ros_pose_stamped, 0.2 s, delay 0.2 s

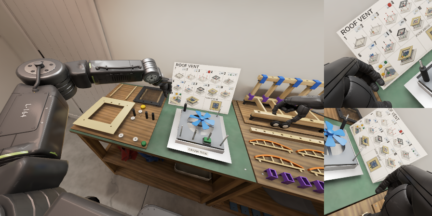R 540 -362 226, -1 1 -100, 82 58 0, 24, tips 13 14 105, 13 65 106, 5 37 62, -8 33 56, -18 32 50. L 611 118 197, 2 -18 -98, -99 13 -4, 26, tips 13 -20 105, 20 -59 105, 5 -58 105, -8 -34 52, -18 -33 49. Base. Camera 134 21 542, 71 19 -68, 26 -97 0
right_pose: {position: {x: 0.5404, y: -0.3617, z: 0.2264}, orientation: {x: -0.460, y: -0.888, z: -0.001, w: 0.004}}
right_gripper: {position: 0.0243}
right_thumb: {thumb_x: 0.0126, thumb_y: 0.0137, thumb_z: 0.1047}
right_index: {index_x: 0.0128, index_y: 0.0646, index_z: 0.1055}
right_middle: {middle_x: 0.0051, middle_y: 0.0365, middle_z: 0.0624}
right_ring: {ring_x: -0.0084, ring_y: 0.0334, ring_z: 0.0557}
right_little: {little_x: -0.0181, little_y: 0.0325, little_z: 0.0504}
left_pose: {position: {x: 0.6110, y: 0.1185, z: 0.1975}, orientation: {x: 0.656, y: -0.749, z: 0.075, w: 0.051}}
left_gripper: {position: 0.0258}
left_thumb: {thumb_x: 0.0132, thumb_y: -0.0200, thumb_z: 0.1048}
left_index: {index_x: 0.0200, index_y: -0.0590, index_z: 0.1051}
left_middle: {middle_x: 0.0049, middle_y: -0.0577, middle_z: 0.1050}
left_ring: {ring_x: -0.0080, ring_y: -0.0341, ring_z: 0.0523}
left_little: {little_x: -0.0182, little_y: -0.0325, little_z: 0.0487}
base: {forward: 0.0000, left: 0.0000, turn_left: 0.000}

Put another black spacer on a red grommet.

right_pose: {position: {x: 0.5405, y: -0.3619, z: 0.2262}, orientation: {x: -0.461, y: -0.888, z: -0.001, w: 0.004}}
right_gripper: {position: 0.0244}
right_thumb: {thumb_x: 0.0126, thumb_y: 0.0133, thumb_z: 0.1047}
right_index: {index_x: 0.0127, index_y: 0.0644, index_z: 0.1055}
right_middle: {middle_x: 0.0051, middle_y: 0.0366, middle_z: 0.0618}
right_ring: {ring_x: -0.0085, ring_y: 0.0337, ring_z: 0.0554}
right_little: {little_x: -0.0177, little_y: 0.0329, little_z: 0.0500}
left_pose: {position: {x: 0.5986, y: 0.1544, z: 0.2079}, orientation: {x: 0.656, y: -0.748, z: 0.075, w: 0.064}}
left_gripper: {position: 0.0262}
left_thumb: {thumb_x: 0.0131, thumb_y: -0.0201, thumb_z: 0.1048}
left_index: {index_x: 0.0201, index_y: -0.0593, index_z: 0.1051}
left_middle: {middle_x: 0.0049, middle_y: -0.0575, middle_z: 0.1048}
left_ring: {ring_x: -0.0080, ring_y: -0.0341, ring_z: 0.0547}
left_little: {little_x: -0.0180, little_y: -0.0326, little_z: 0.0493}
base: {forward: 0.0001, left: 0.0002, turn_left: 0.000}
